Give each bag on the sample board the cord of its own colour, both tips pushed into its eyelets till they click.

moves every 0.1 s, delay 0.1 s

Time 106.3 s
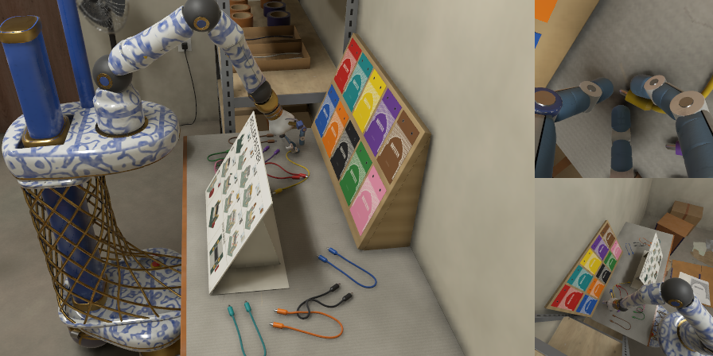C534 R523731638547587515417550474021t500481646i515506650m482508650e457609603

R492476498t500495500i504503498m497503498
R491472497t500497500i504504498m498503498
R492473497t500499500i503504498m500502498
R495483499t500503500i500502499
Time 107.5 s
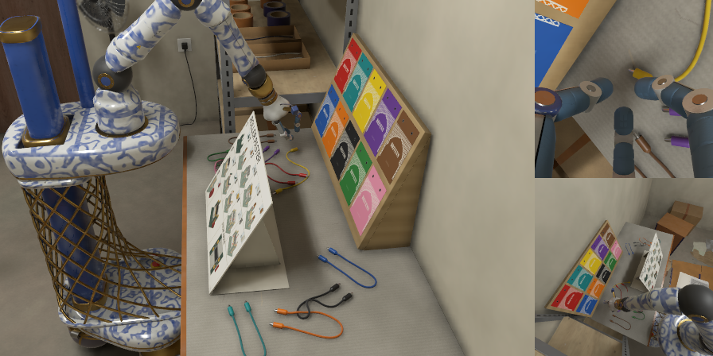C534 R519718637547587515417550474023t500481646i517510647m483510647e447597608

R486508498500496505500
R482510498501495506500
R480511499502493506500e501501503
R482510500503492505500e501500507
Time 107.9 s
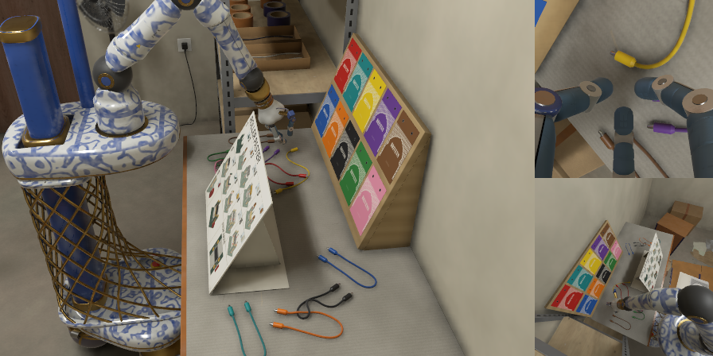C534 R512722636539590519416543468023t500481646i517510647m483510647e447596609

R487506502504492501500e500500509
R492502501504493498500e500500508
R500498498504494494500e500500506
R506496496503495491500
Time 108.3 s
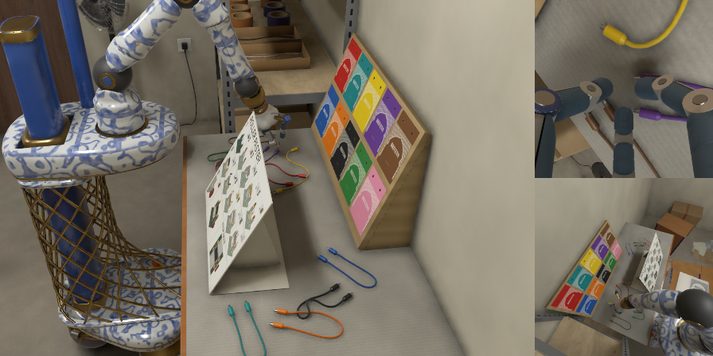C534 R507724637537588528420546462023t500481646i517510647m483510647e447596612

R509495493501497490500e500500505
R510494491499498490500e500500503
R508495491498499492500e500499502
R505497495499500495500
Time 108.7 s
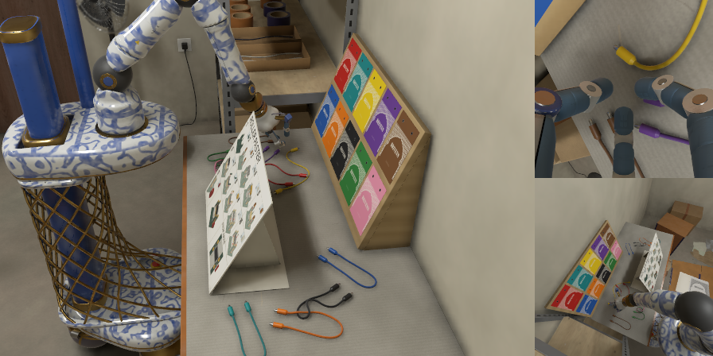C534 R511721634548582531429557459023t500481646i517510647m483510647e447596614

hold
R501499500
hold
hold
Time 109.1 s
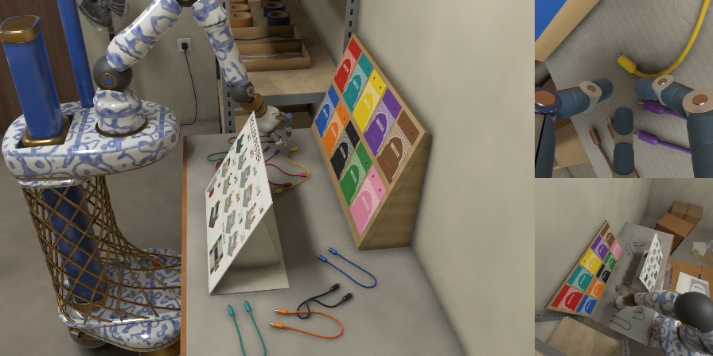C534 R513721633550581531431559459023t500481646i517510647m483510647e447596615

hold
hold
hold
hold
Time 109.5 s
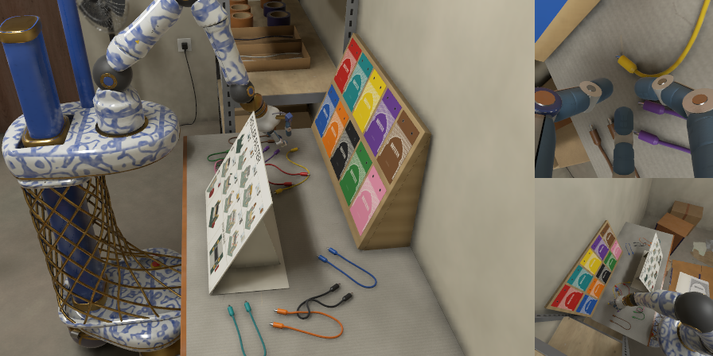C534 R513721633550581531431559459023t500481646i517510647m483510647e447596615

R506511503503498495500
R513522505506497490500
R516525505506497489500
R514523505506497489500
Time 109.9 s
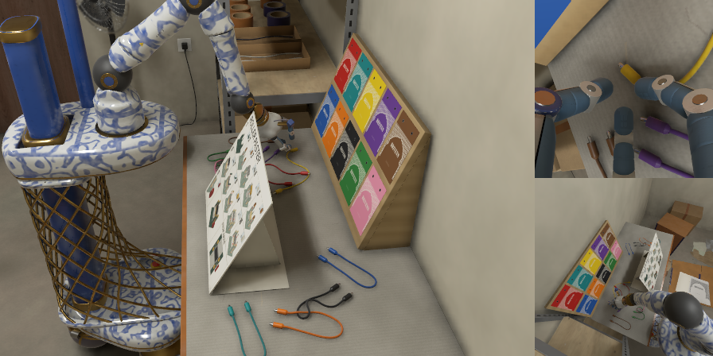C534 R517727635556574537438567460023t500481646i517510647m483510647e452602616

R510518503504498493500
R507513501
R502507501
hold
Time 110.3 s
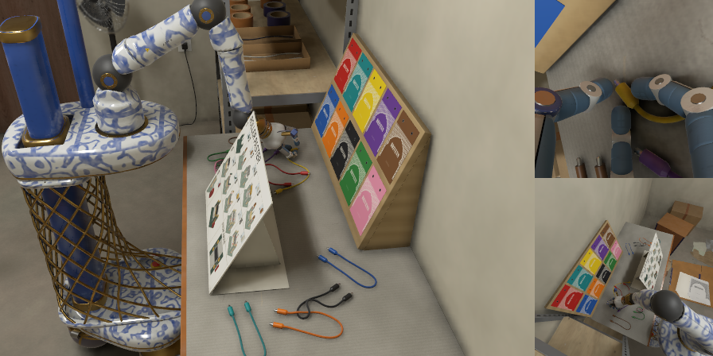C534 R520733636561568541444574462019t500481646i516506645m484506646e460612616

Ri501504502m499505501
Ri501505502m499506501
Ri501506502m499507502
Ri502507502m499508502
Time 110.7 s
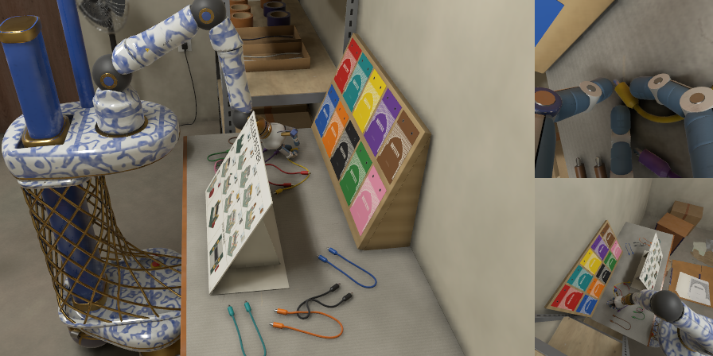C534 R520733636561567541444574462019t500481646i516506645m484506645e460613616

Ri502508502
R501504501500500500500m498509502
Rt500504500i497502502m503503502
Rt500506500i486495497m514495497
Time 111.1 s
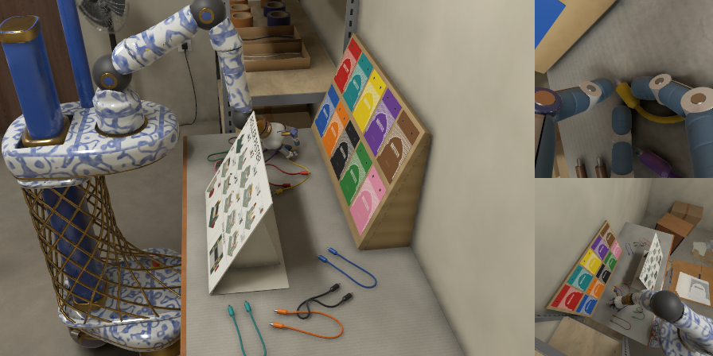C534 R521733636562567541445574462020t500481646i516507646m484507645e460613616

hold
Ri491498498m509498498
Ri493503499m507503499
hold
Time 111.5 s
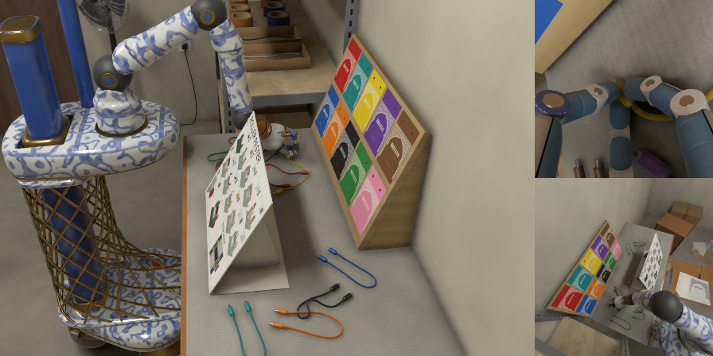C534 R521733637561567541444574462008t500486647i512502646m489502646e460613616

hold
hold
hold
hold
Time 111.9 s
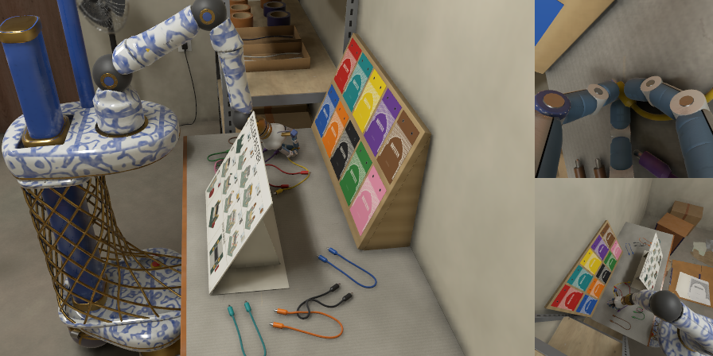C534 R521733637562567541445574462008t500487646i512503646m489503646e460613616

R500498500
R500494500
R500490500
R500487500i491498497m509498497
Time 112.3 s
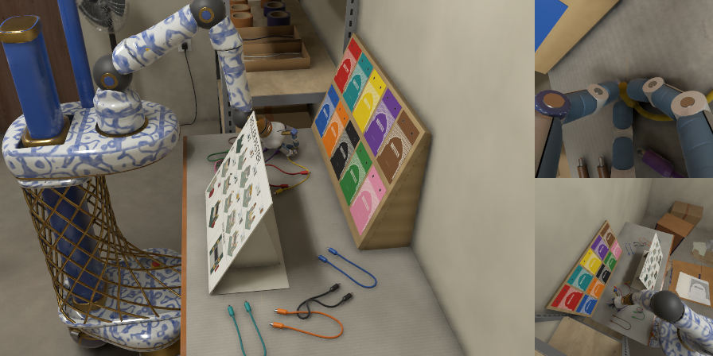C534 R521732637561567541444574462010t500487646i512505647m489505647e460612616

R500487500i489497496m511497496
R500487500i488496496m512496496
R500492500m512496496
hold
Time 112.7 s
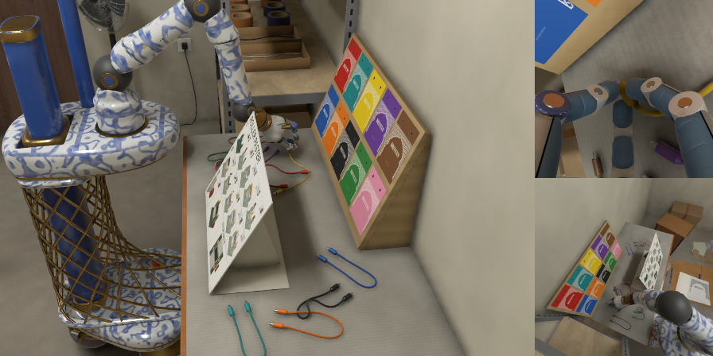C534 R521726637561567541444574462009t500487646i511504648m489505648e457607616

Ri488499496
R500500500
hold
hold
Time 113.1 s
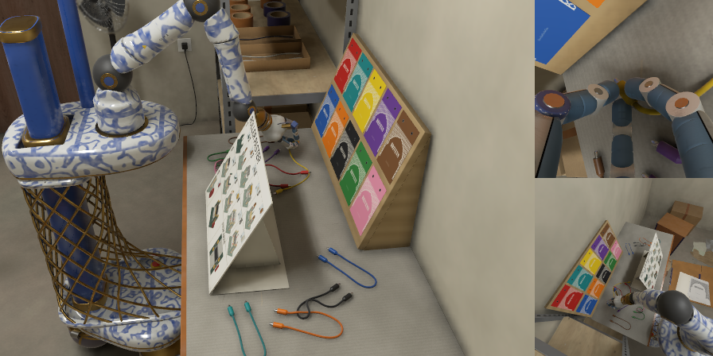C534 R521726637561567541444574462008t500487646i511503649m489504649e456607616

hold
hold
R499481498496501498500
R499461495492502496500
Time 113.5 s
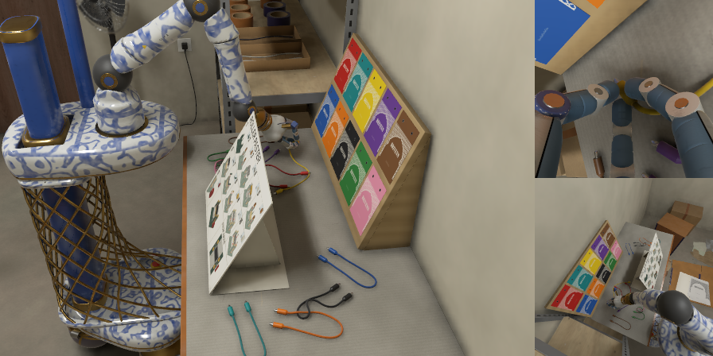C534 R521725636562568540444574462008t500487646i511503649m489504649e456607616

R497447493488503496500
R498440493485504496500
R498436492484504495500
R498435492484504495500
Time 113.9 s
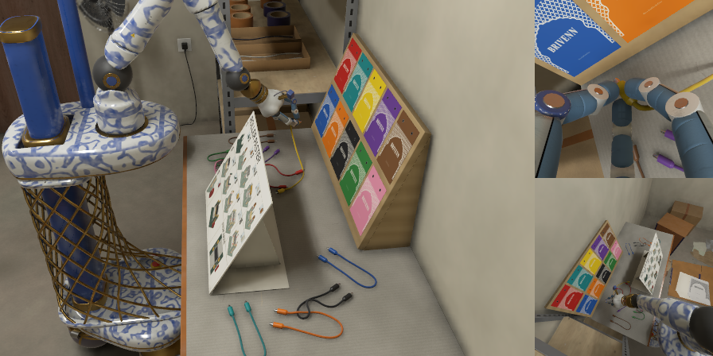C534 R520701633568569524448569450008t500487646i511503649m489504649e439590622

R498435492484504496500
R498436493484504497500
R498442493486503498500
R499449494488503499500
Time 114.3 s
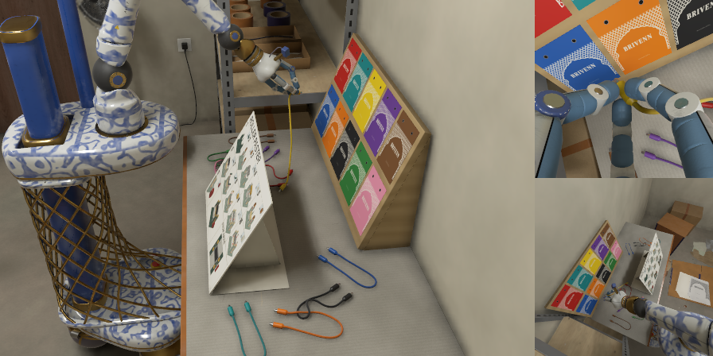C534 R519673629573568505449559438008t500487646i511503649m489504649e415577625

R501453490487504499500e472495508
R507452481484504498500e481497501
R514456468482505498500e493499501
R521471459482505498500
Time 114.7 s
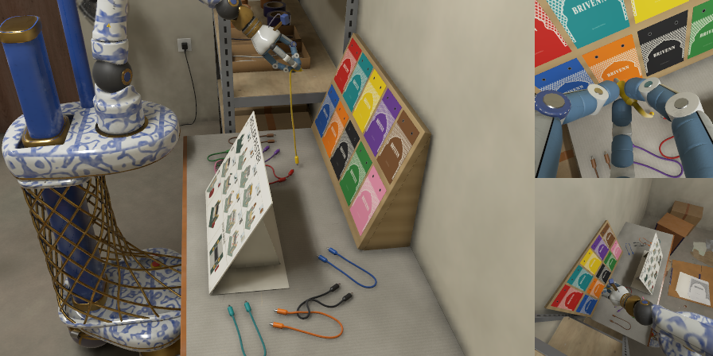C534 R520652622574566487447546429008t500487646i511503649m489504649e402574626

R529486457482505499500
R540494466483505500500
R549499478483505500500
R555502492484505500500
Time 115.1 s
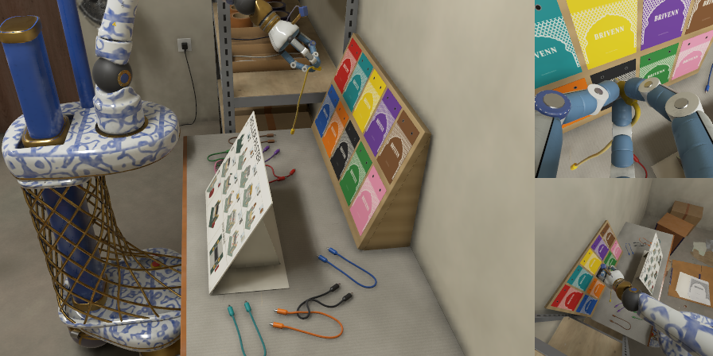C534 R535646605573559466442527424008t500487646i511503649m489504649e411577633

R555505503486504500500e552534521
R549508506490503500500e546532510
R540508505494502500500e537527505
R529508504497500499500e526519500
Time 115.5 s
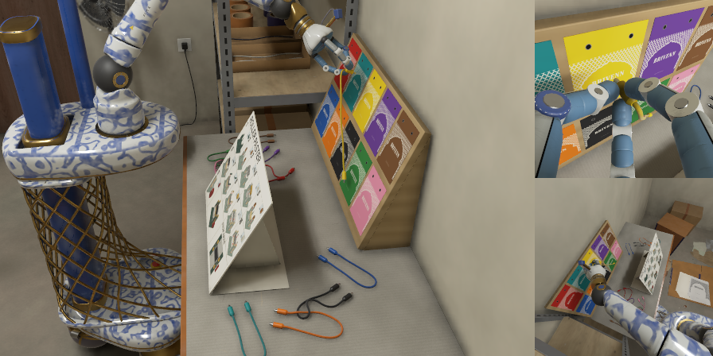C534 R557648606569553452437513424008t500487646i511503649m489504649e433591642

R518506503e516512496
R508503501e507506497
R503501500e502501499
hold
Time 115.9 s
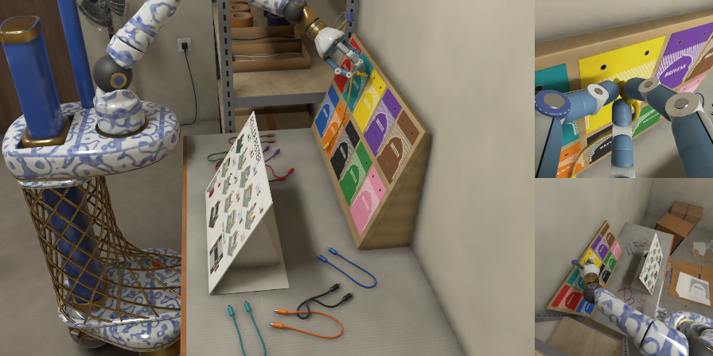C534 R564650607570552451437512423008t500487646i511503649m489504649e441597641

hold
hold
hold
hold
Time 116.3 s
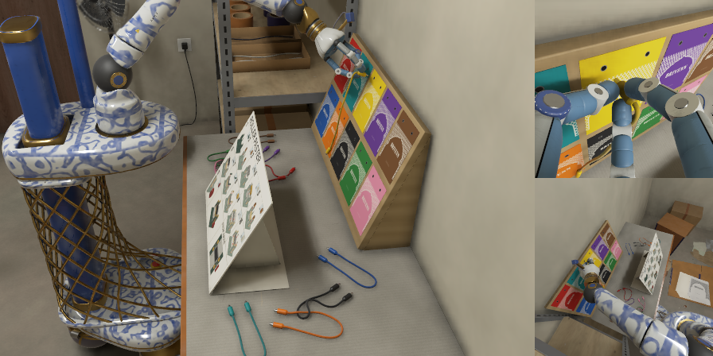C534 R564651607570552451437512423008t500487646i511503649m489504649e441597641

hold
hold
hold
R502499502
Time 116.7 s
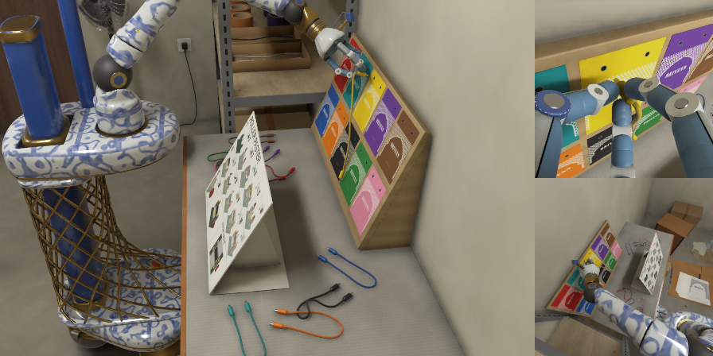C534 R564650607570552451437512423008t500487646i511503649m489504649e441597641

R505500503
R506501503
R506501503
R503500501
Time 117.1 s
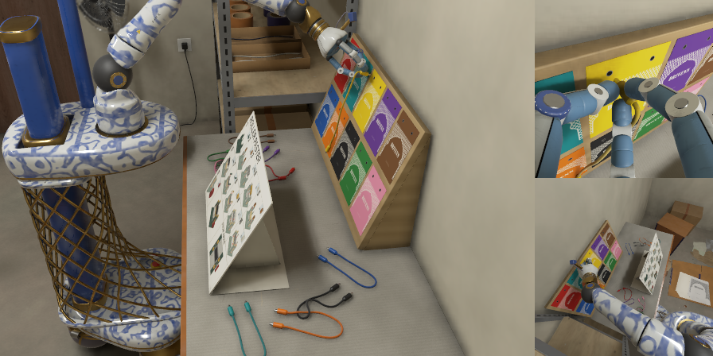C534 R566651608570552451437512423008t500487646i511503649m489504649e443598641

hold
hold
hold
hold
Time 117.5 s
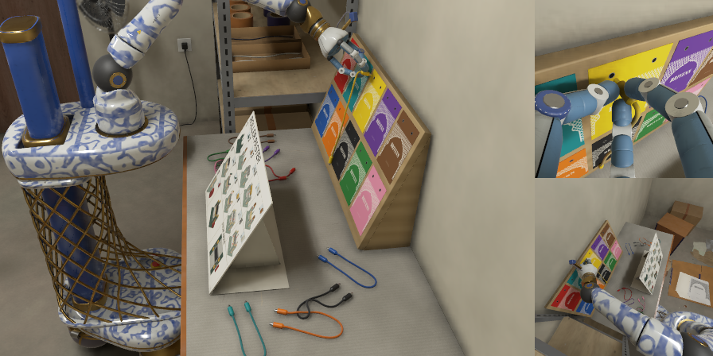C534 R566651608570552451437512423008t500487646i511503649m489504649e444598640

hold
hold
hold
R502500500
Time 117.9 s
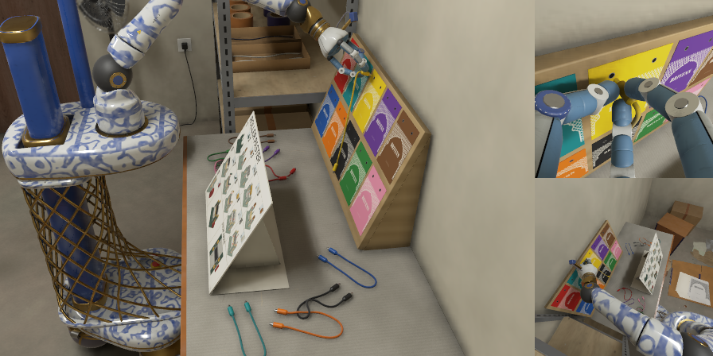C534 R566651608570552451437512423008t500487646i511503649m489504649e443598640

R504501500
R504502500
R503503500
R502503500
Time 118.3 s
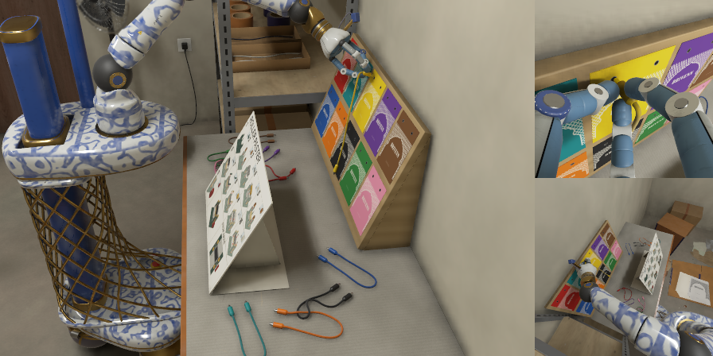C534 R568651608570552451437512423008t500487646i511503649m489504649e445599640

R502503499
R502502499
R502501500
hold
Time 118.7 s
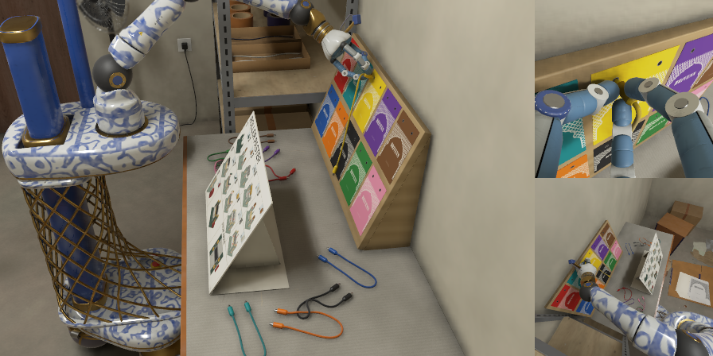C534 R569652608570552451437512423008t500487646i511503649m489504649e446600640

R501500500
hold
hold
hold
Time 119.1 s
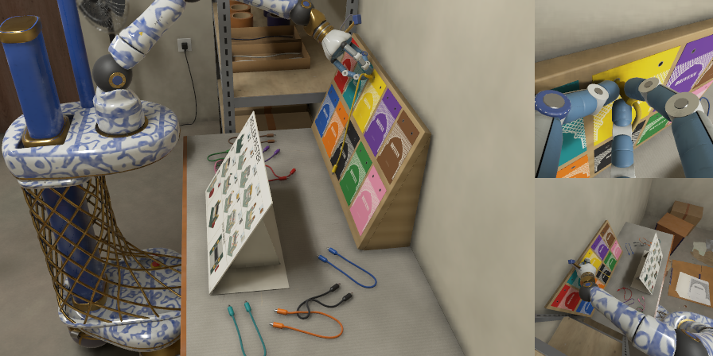C534 R569652608570552451437512423008t500487646i511503649m489504649e446601640

hold
hold
hold
hold
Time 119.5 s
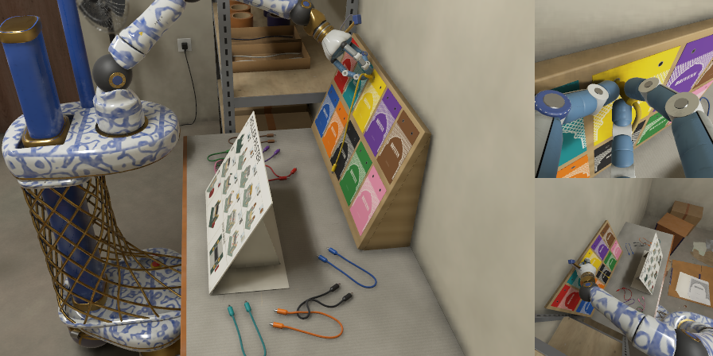C534 R569652608570552451437512423008t500487646i511503649m489504649e446601640

hold
hold
hold
hold
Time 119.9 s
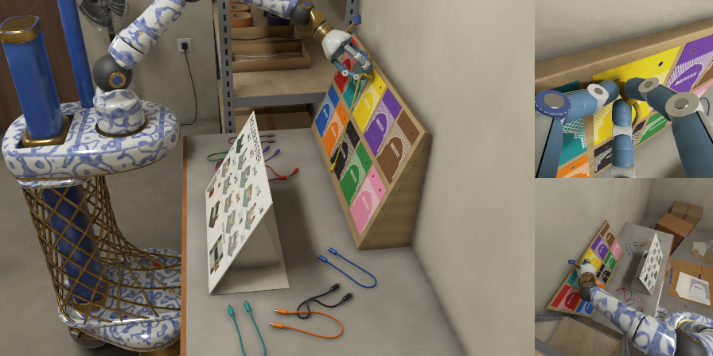C534 R569652608570552451437512423008t500487646i511503649m489504649e446601640

hold
hold
hold
hold
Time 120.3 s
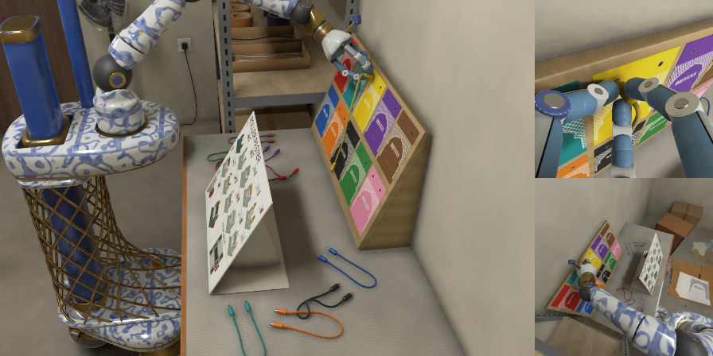C534 R569652608570552451437512423008t500487646i511503649m489504649e446601640

hold
hold
hold
hold
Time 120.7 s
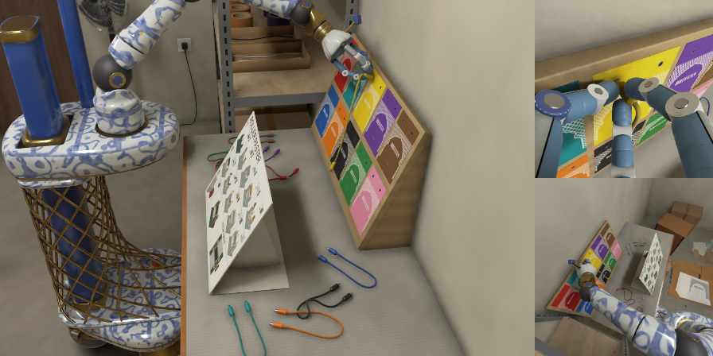C534 R569652608570552451437512423008t500487646i511503649m489504649e446601640

hold
hold
R501500500
R502501499
